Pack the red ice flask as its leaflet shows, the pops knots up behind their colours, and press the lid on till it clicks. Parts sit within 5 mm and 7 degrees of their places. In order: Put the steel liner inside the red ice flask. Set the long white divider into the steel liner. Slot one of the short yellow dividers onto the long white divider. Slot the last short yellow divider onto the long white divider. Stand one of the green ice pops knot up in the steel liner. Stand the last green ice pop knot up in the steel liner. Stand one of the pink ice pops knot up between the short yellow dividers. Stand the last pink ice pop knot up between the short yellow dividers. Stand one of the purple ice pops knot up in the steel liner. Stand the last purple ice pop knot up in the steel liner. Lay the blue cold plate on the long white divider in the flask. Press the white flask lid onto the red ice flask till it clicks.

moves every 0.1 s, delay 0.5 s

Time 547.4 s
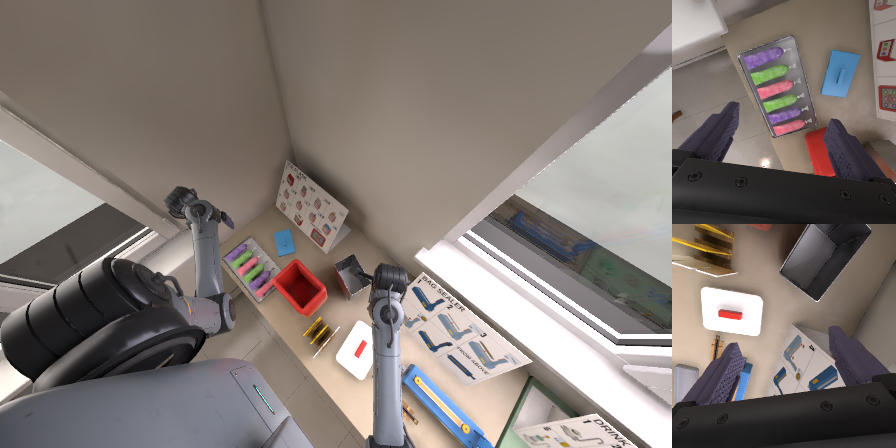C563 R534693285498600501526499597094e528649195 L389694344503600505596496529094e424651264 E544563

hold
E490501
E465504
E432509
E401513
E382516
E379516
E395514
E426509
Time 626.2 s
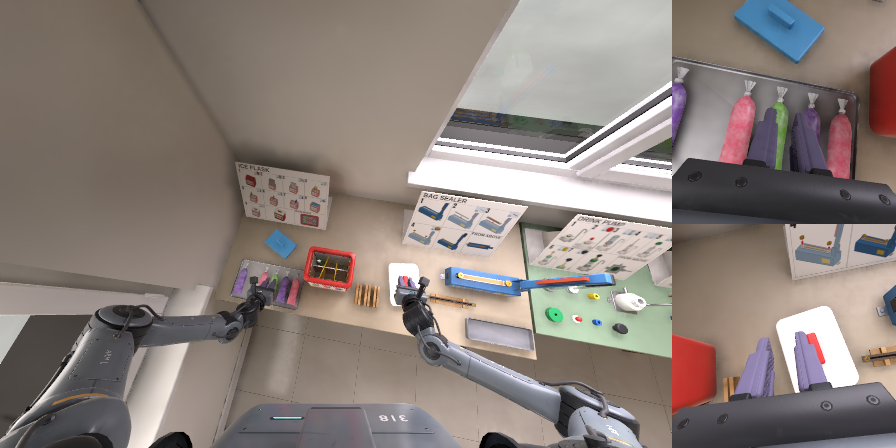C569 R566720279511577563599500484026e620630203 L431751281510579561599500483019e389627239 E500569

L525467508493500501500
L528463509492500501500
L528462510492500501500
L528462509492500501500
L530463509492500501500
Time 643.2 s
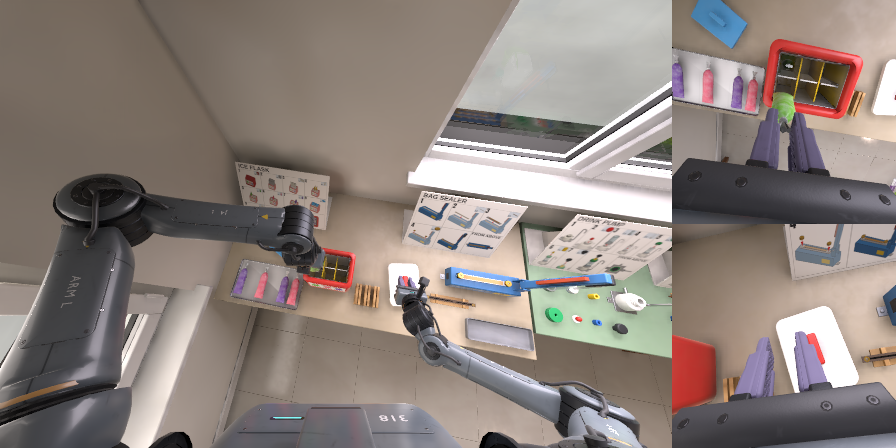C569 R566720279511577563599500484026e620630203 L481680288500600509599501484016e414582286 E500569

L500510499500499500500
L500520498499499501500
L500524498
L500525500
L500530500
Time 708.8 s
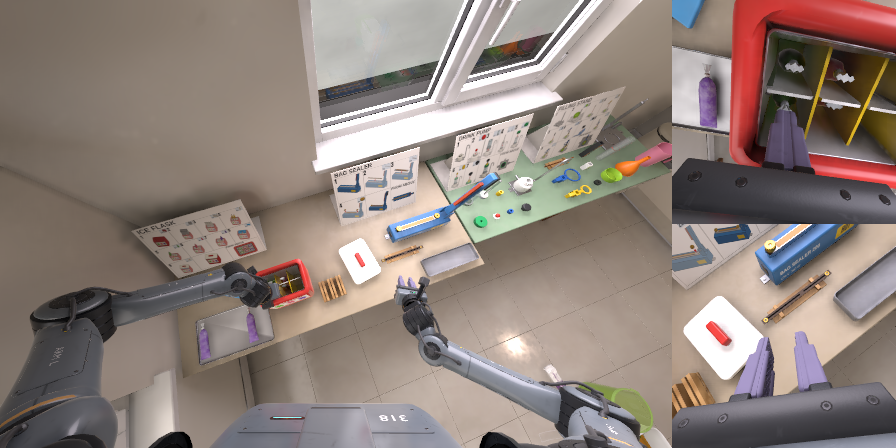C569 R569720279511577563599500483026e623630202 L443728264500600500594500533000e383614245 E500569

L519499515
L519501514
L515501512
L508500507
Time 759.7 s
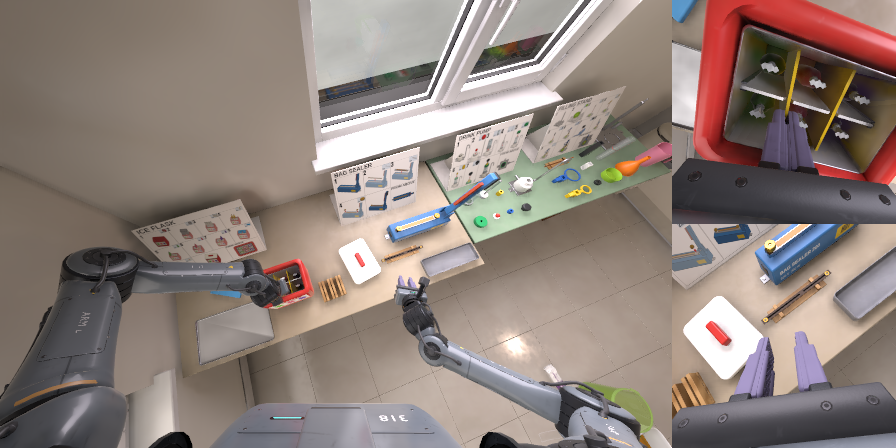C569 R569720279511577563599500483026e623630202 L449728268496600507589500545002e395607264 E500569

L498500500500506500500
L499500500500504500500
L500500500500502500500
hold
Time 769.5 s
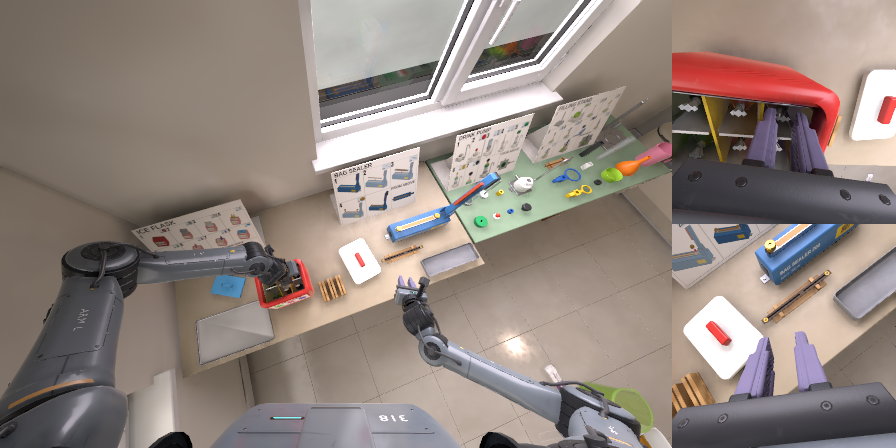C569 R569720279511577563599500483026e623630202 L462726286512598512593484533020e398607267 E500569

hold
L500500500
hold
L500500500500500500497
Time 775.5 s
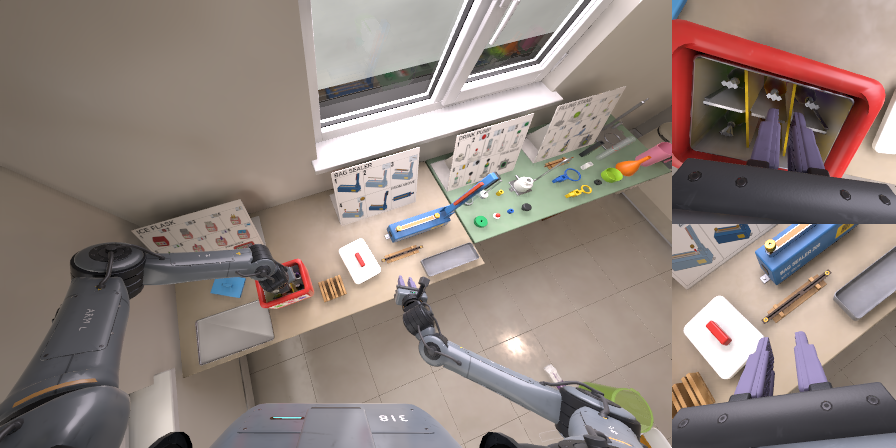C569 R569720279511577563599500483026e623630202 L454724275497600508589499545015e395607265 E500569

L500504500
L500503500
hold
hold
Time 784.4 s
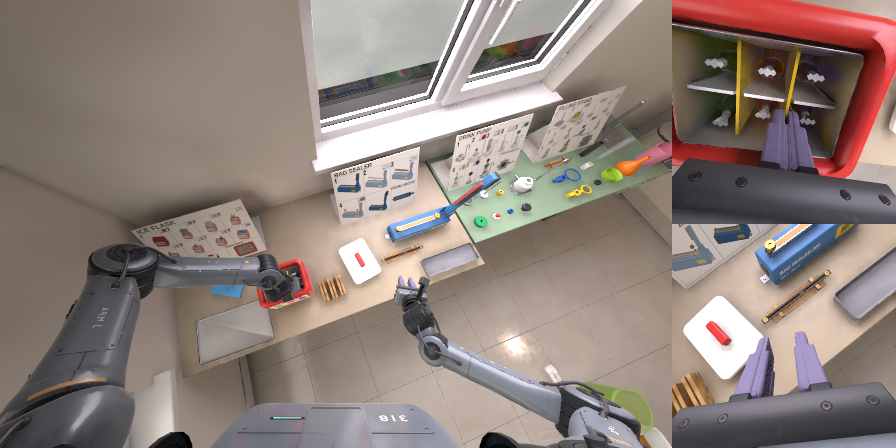C569 R569720279511577563599500483026e623630202 L460728271497600508595500532003e402611267 E500569

hold
hold
hold
hold
hold
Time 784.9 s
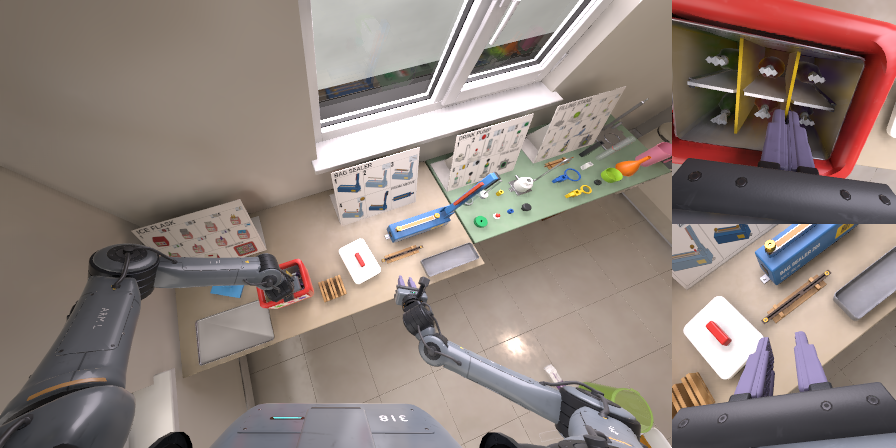C569 R569720279511577563599500483026e623630202 L460728271497600508594500533003e402611267 E500569

hold
hold
L500496500
L500492500
L500491500
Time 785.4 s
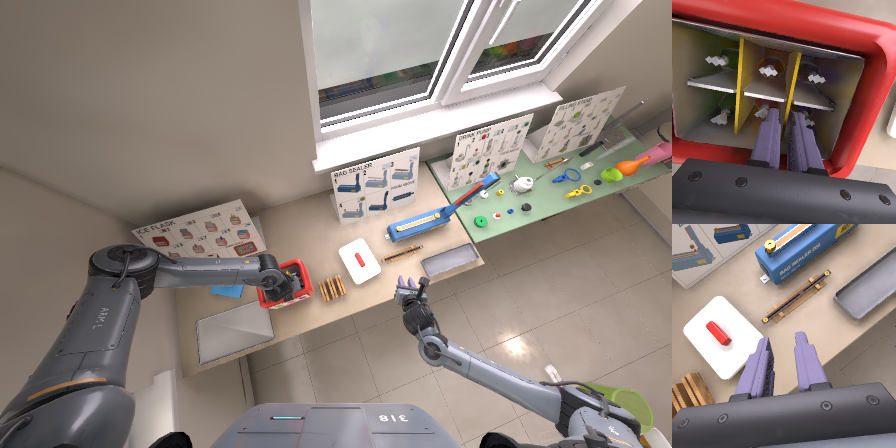C569 R569720279511577563599500483026e623630202 L460728271497600508594500533015e402611267 E500569

L500493500
L500496500e500495503
L500498500
hold
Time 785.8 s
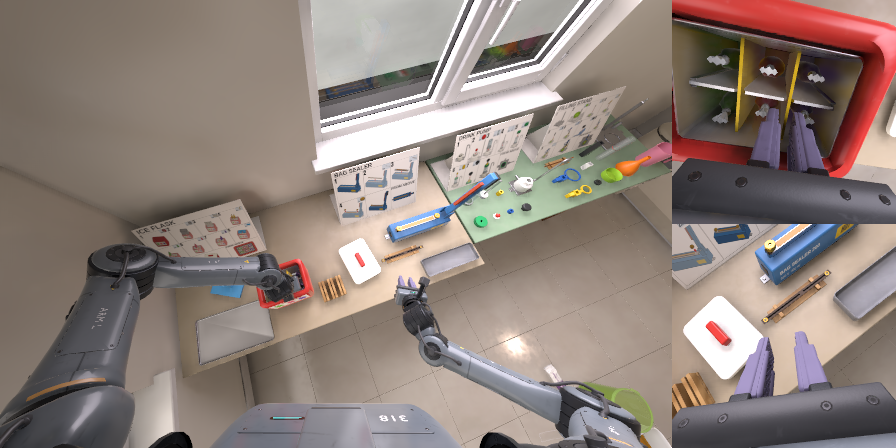C569 R569720279511577563599500483026e623630202 L460726272497600508594500533015e401610267 E500569

hold
L491499495498500499486
L480499491497500499500
L473500489497500499500
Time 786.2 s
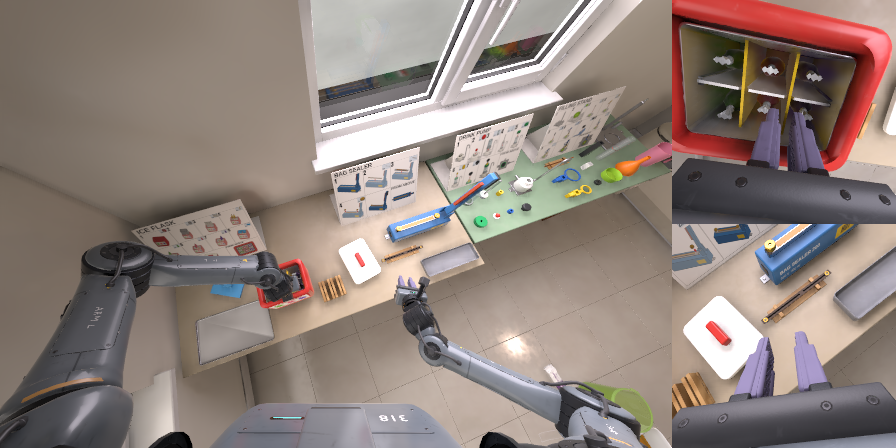C569 R569720279511577563599500483026e623630202 L460724272497600508594500533015e401608268 E500569

L473500488496500498500
L475501489496500498500
L478503491497500499500
L487507494498500500500
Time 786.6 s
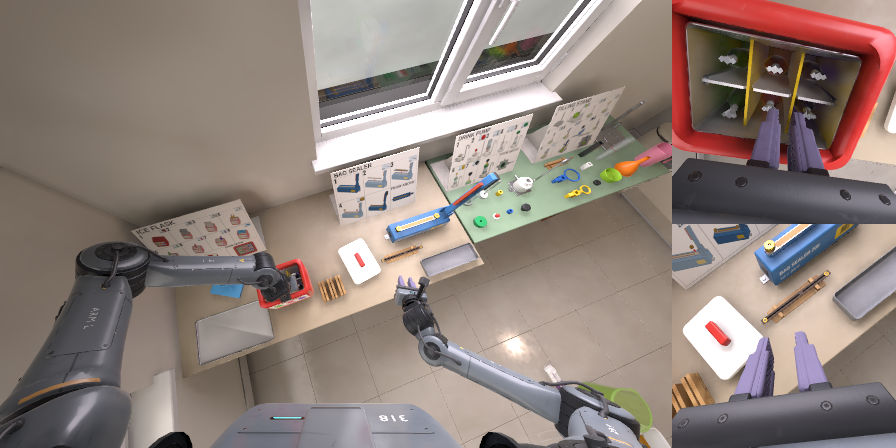C569 R569720279511577563599500483026e622630202 L456724270498600506594500533015e397607266 E500569

L496511498
L499511500
L500508500
L500505500
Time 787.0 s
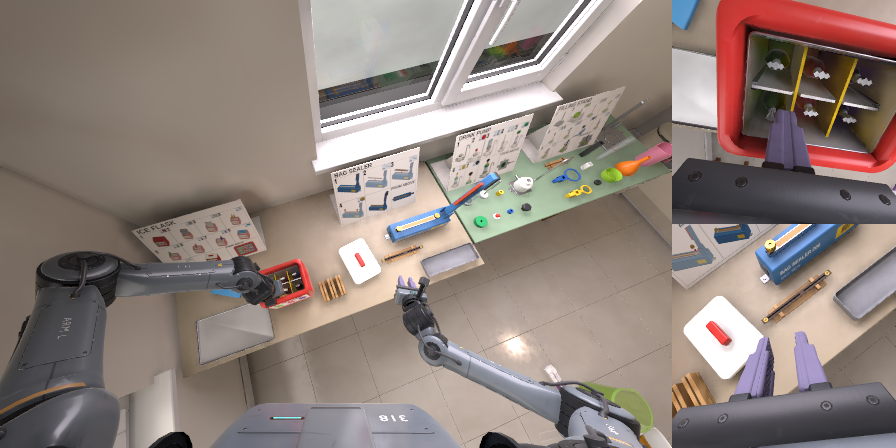C569 R569720279511577563599500483026e623630202 L445724265500600500594500533000e388604261 E500569

L501503500
L500502501
L499502502
L499502503
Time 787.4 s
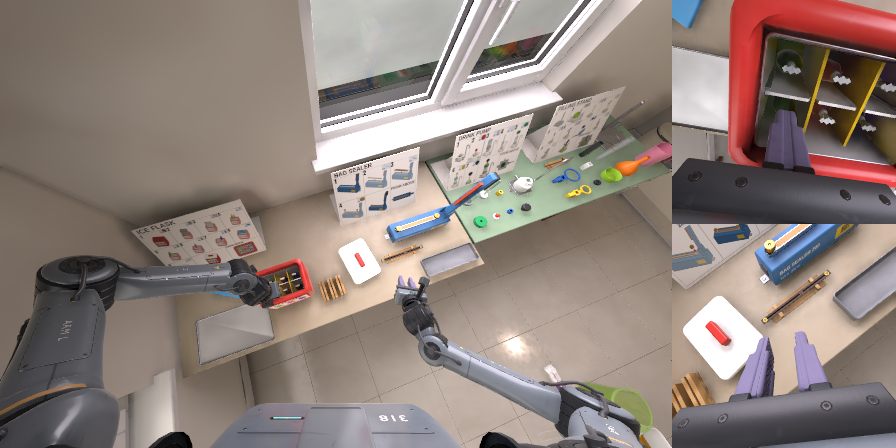C569 R569720279511577563599500483026e622630202 L443729264500600500594500533000e389606260 E500569

L499502504
L499502504
L499502503
L499502503
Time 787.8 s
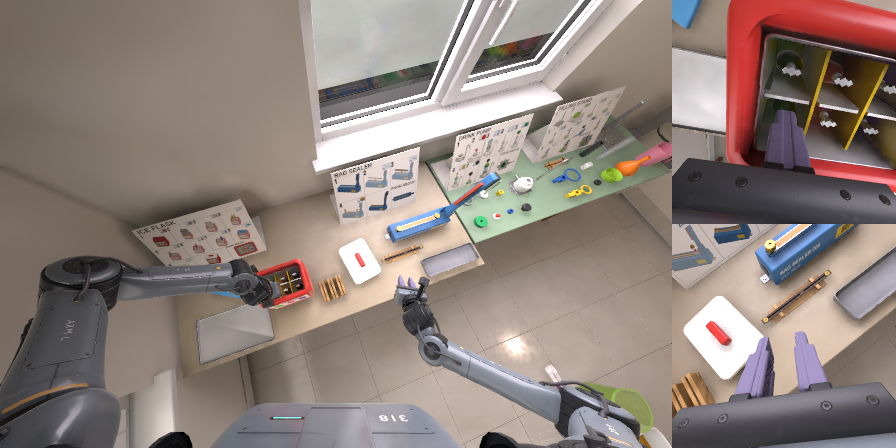C569 R569720279511577563599500483026e623631202 L444729265500600499594500533000e389606260 E500569

L499502504
L499502504
L499502502
L500501501
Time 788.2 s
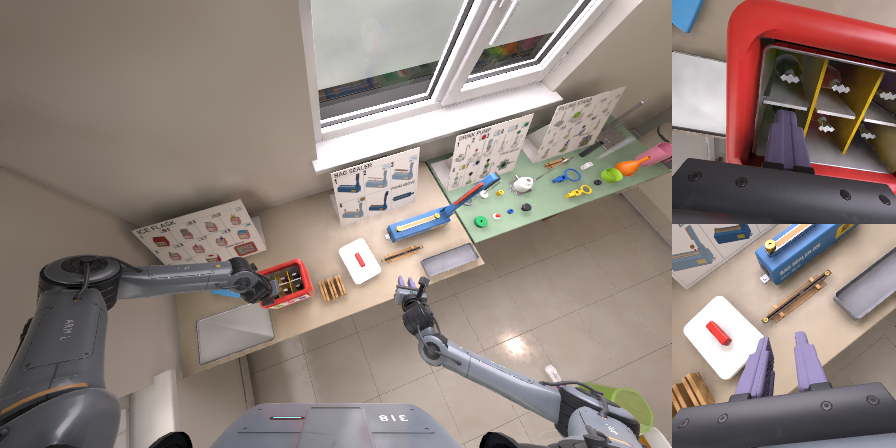C569 R569720279511577563599500483026e623631202 L443729266500600499594500533000e389606260 E500569

L500500500
L500499500
hold
L500498501
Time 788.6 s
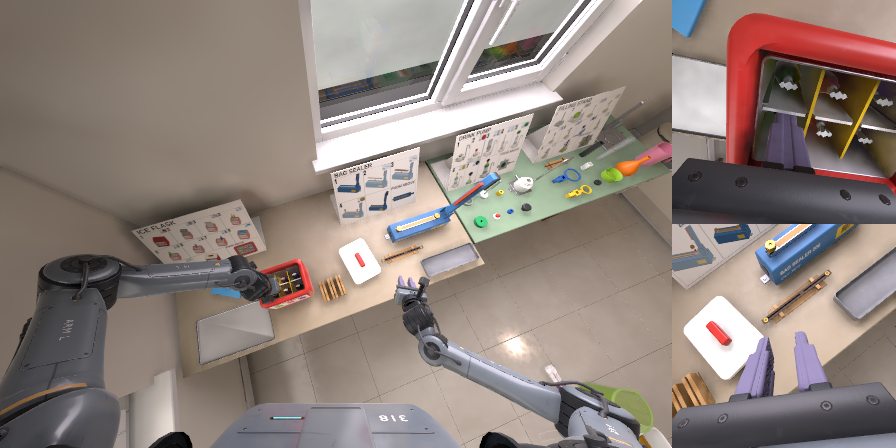C569 R569720279511577563599500483026e623631202 L442729268500600500594500533000e389606261 E500569

L500497500
L500496500
L500494500
L500492500e498493503
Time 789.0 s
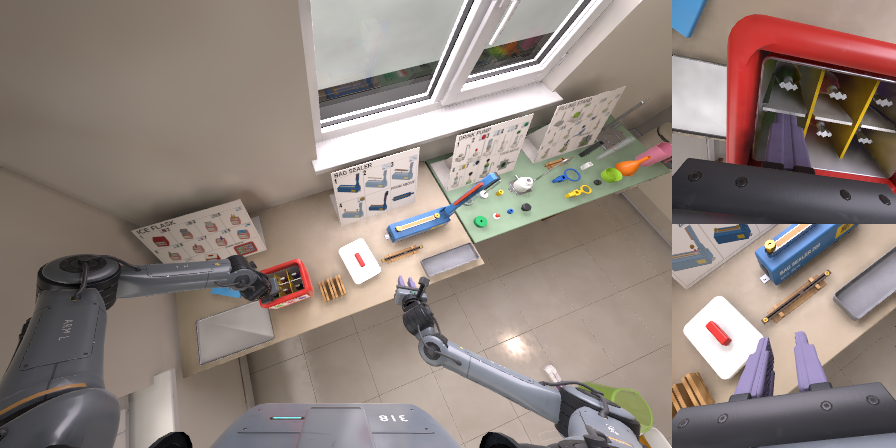C569 R569720279511577563599500483026e623630202 L442729268500600500594500533000e389605261 E500569

L499491500
L500494500
L500497500
hold
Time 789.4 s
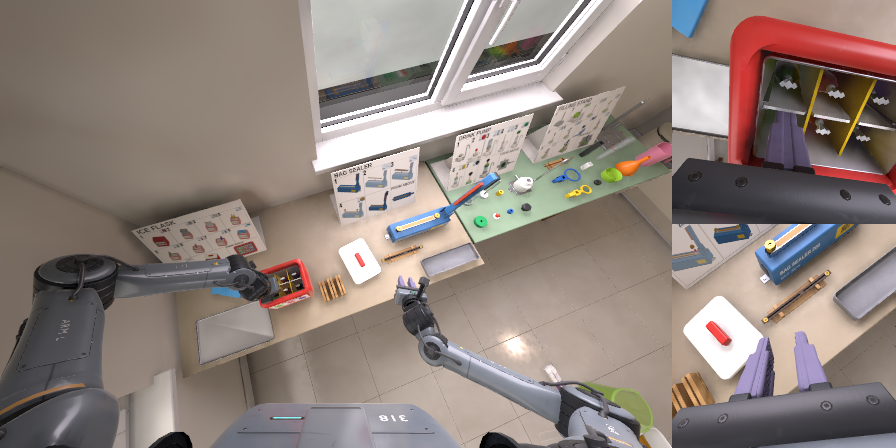C569 R569720279511577563599500483026e623630202 L443727268500600500594500533000e388604260 E500569

hold
hold
L500489500
L499478500
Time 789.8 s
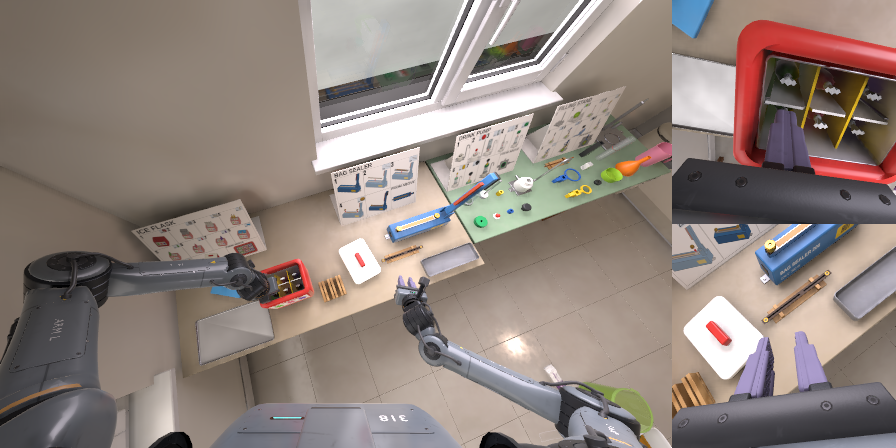C569 R569720279511577563599500483026e623630202 L442724268500600500594500533000e388602261 E500569

L493477502501502500500
L486482502503503500500
L474487502507505501500
L463490503510508501500
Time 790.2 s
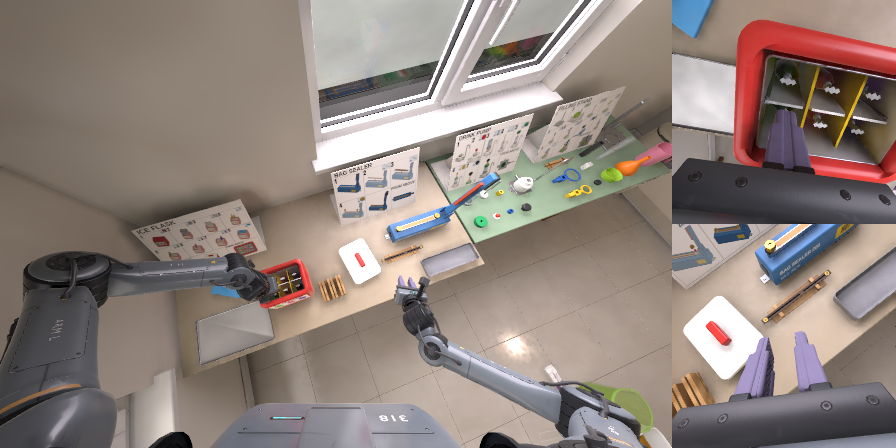C569 R569720279511577563599500483026e623630202 L443722268500600500594500533000e387601261 E500569

L461492503511508501500e467484460
L464495503510508501500e472488459
L469505502509507500500e481495465
L471517503509506500500e488502472
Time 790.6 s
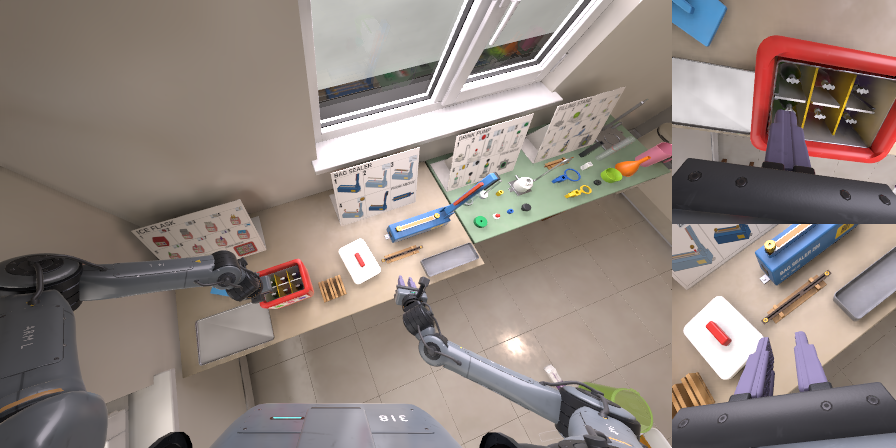C569 R569720279511577563599500483026e623630202 L436714269500600505596499529000e379595256 E500569

L468526502509507501500e493507479
L463531503511508501500e496510482
L460533503512508501500e499515484
L460534503512509501500
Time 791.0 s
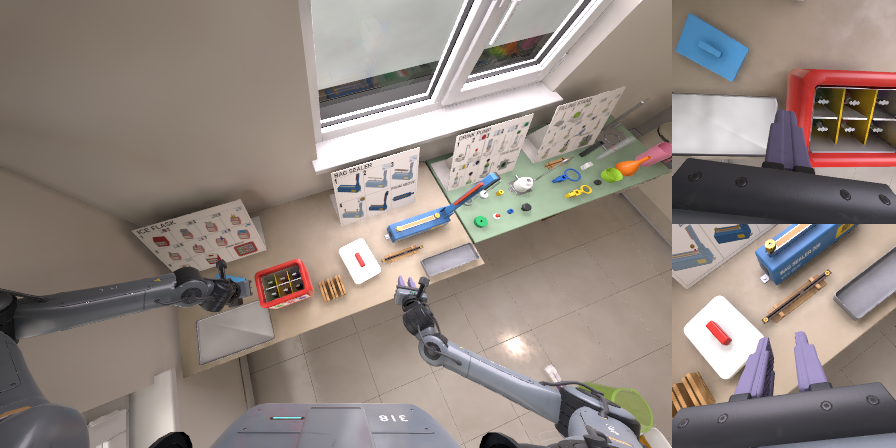C569 R569720279511577563599500483026e623630202 L420713270500598520598496517000e367590240 E500569

L462534503511509500500
L462533503511509500500e510528494
L462533503511508501500e513532493
L466531501511507501500
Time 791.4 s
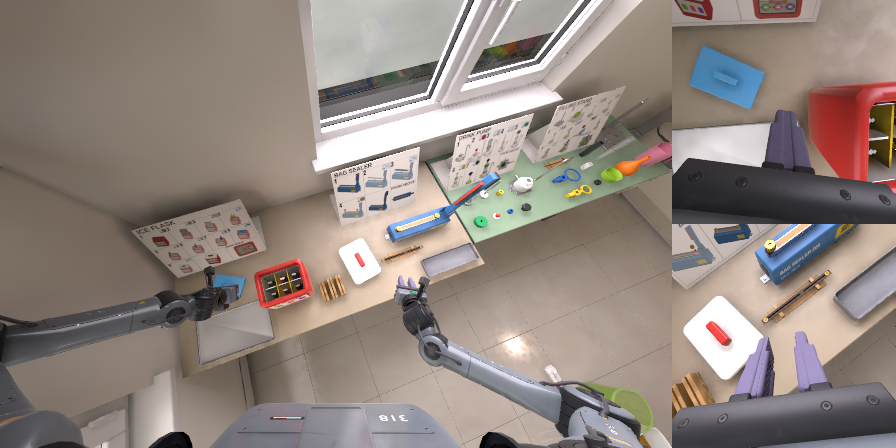C569 R569720279511577563599500483026e623630202 L404725271501594535600497505000e366594231 E500569

L477522502508506500500
L486514501505504500500
L492508502503502500500
L497504500
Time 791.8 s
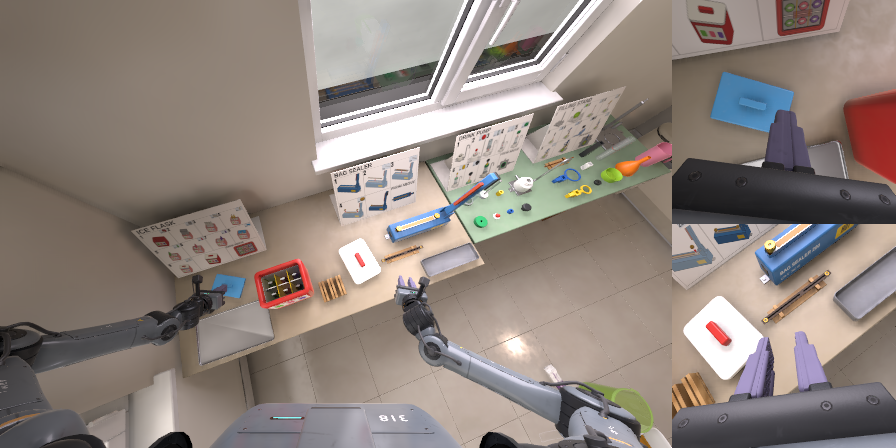C569 R569720279511577563599500483026e623630202 L387740272506587549600498492000e370605229 E500569

L499502500
hold
hold
hold
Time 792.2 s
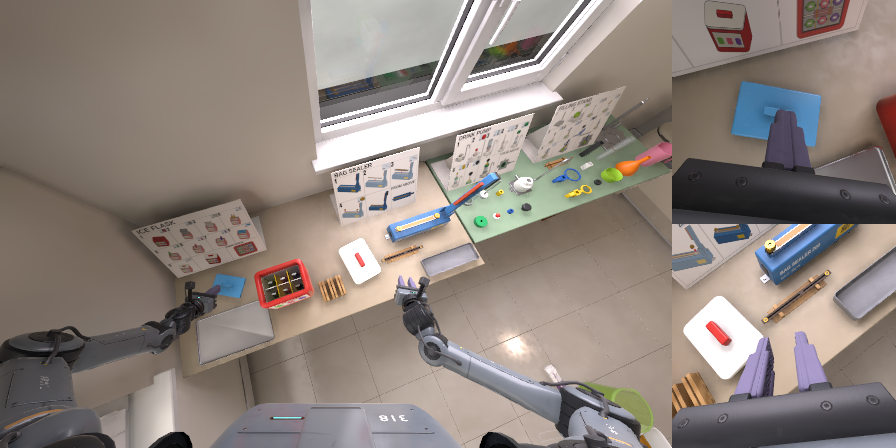C569 R569720279511577563599500483026e623630202 L379747273509582556599499485000e375614228 E500569

L501505502500500500540
L501509504500500500540
L502511504500500500540
L501511505500500500540
L500512505500500500540
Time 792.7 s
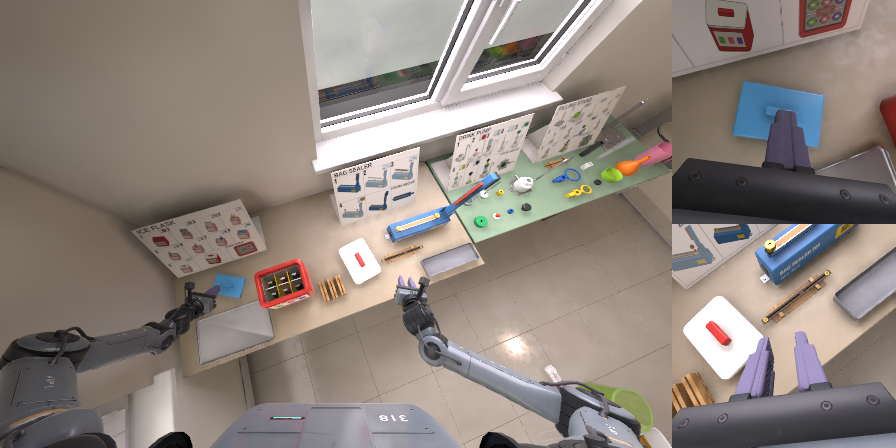C569 R569720279511577563599500483026e623630202 L379747273509582556599499485000e375615228 E500569

L500512504500500500540
L501511504500500500539
L501511504
L501511505
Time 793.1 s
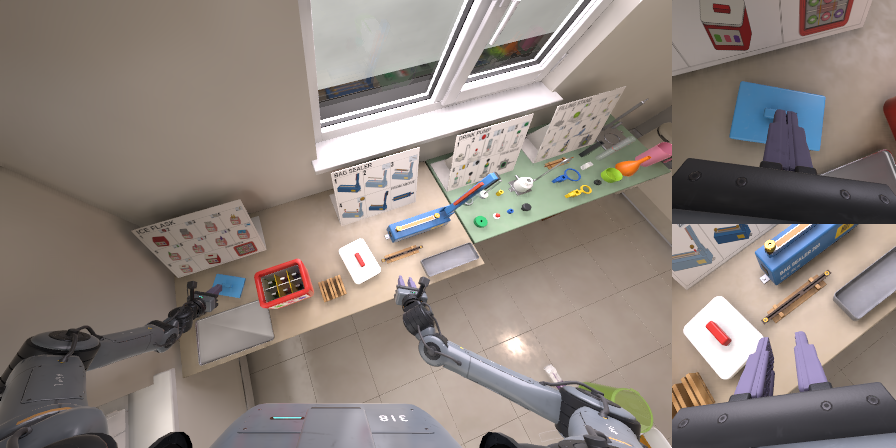C569 R569720279511577563599500483026e623630202 L379751274509582556599499485015e379620228 E500569

L501511505
L501512505
L501511505500499501500
L501508503
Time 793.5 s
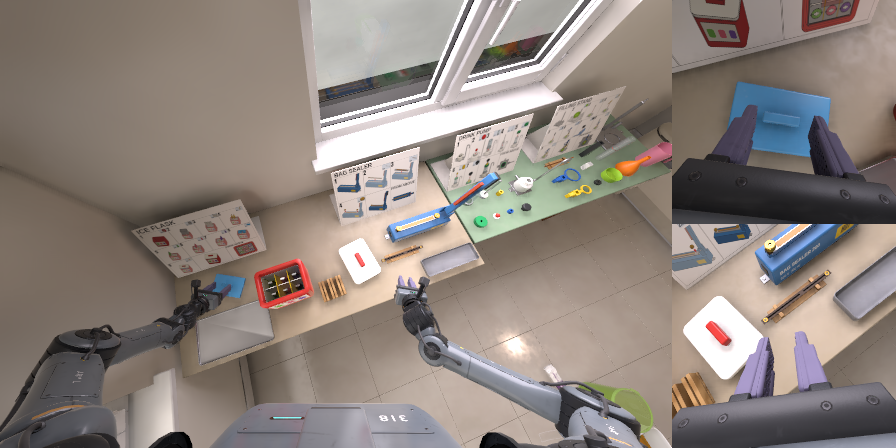C569 R569720279511577563599500483026e623630202 L380756276509582556599499485072e384625228 E500569

hold
L499501500
hold
hold
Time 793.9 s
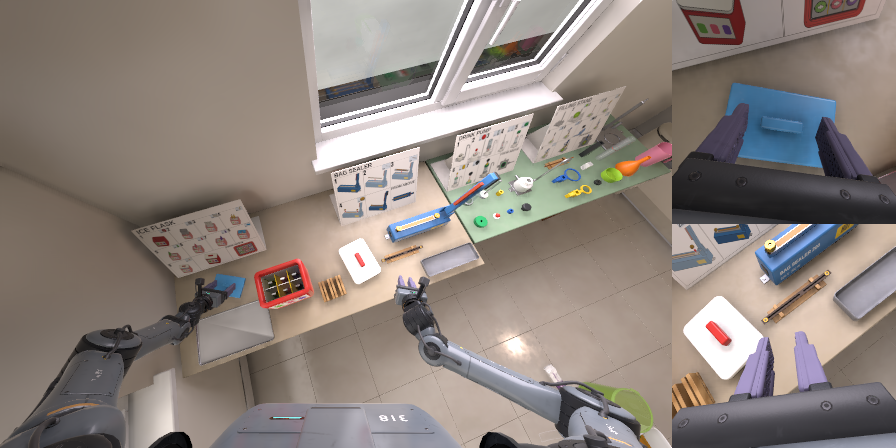C569 R569720279511577563599500483026e623630202 L380761279509582556599499485075e391632227 E500569

hold
L500501501500500500460
L500502501500500500460
L501502501500500500460
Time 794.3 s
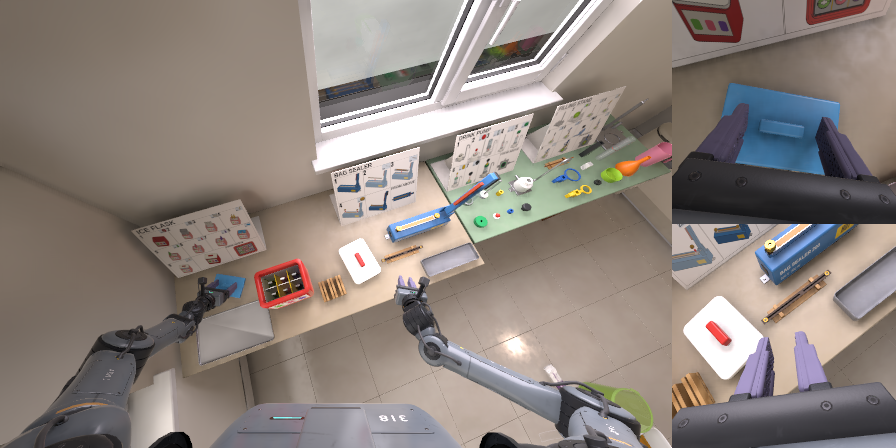C569 R569720279511577563599500483026e623630202 L380763279508582556599500485075e393633227 E500569

L501501500
hold
L500500500500500500460
L500500500500500500460
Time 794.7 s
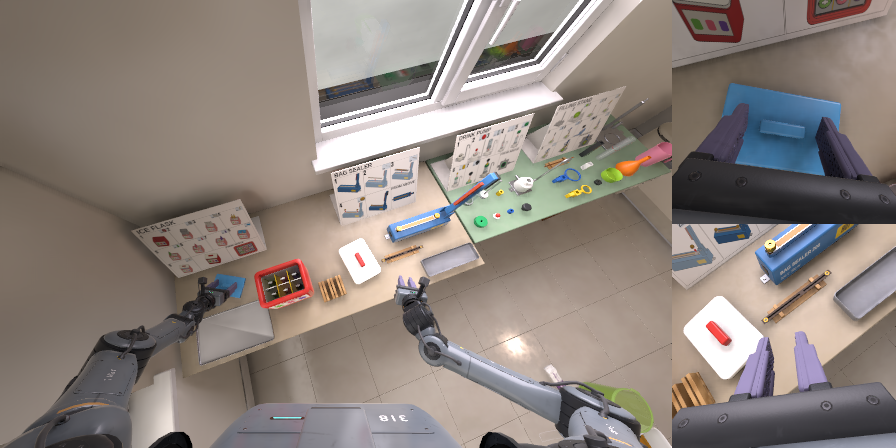C569 R569720279511577563599500483026e623630202 L380763280508582556599500485075e394634227 E500569

L500500500500500500490
L500500500500500500490
L500500500500500500490
hold
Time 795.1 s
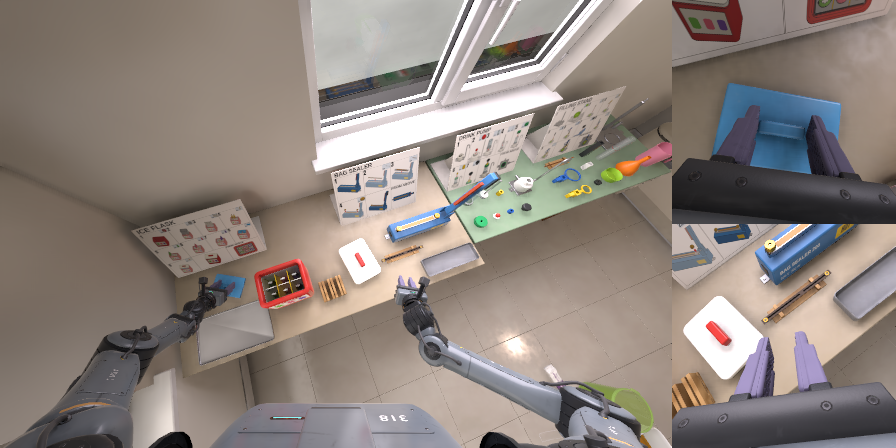C569 R569720279511577563599500483026e623630202 L380763280508582556599500485050e394634227 E500569

L500498500
L501489501
L502478501
L505467501501499500500
L513462499500497499500e466458509
L519458499500497499500
L521454500500497500500
L521452500500496500500
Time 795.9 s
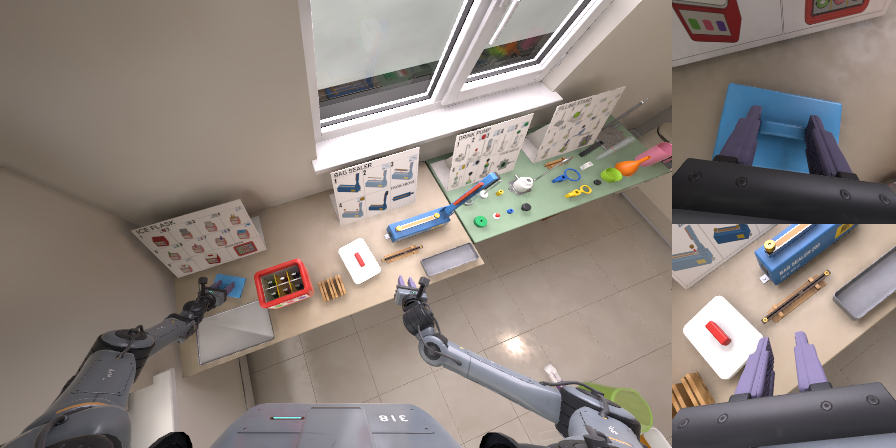C569 R570720279511577563599500483026e623630202 L381760280508582556599500486050e387628229 E500569

L521452500500496499500
L524453500500496499500
L526454500500495499500
L531459500500494499500
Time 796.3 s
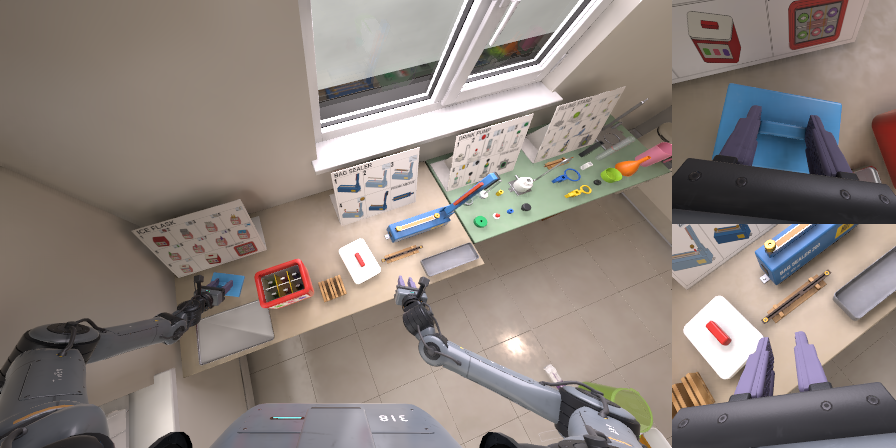C569 R569720279511577563599500483026e622631202 L387743279506582557599500490050e372609231 E500569

L536464500501493500500
L542472499501492500500
L546479499500491499500e507510514
L550488499500491499500
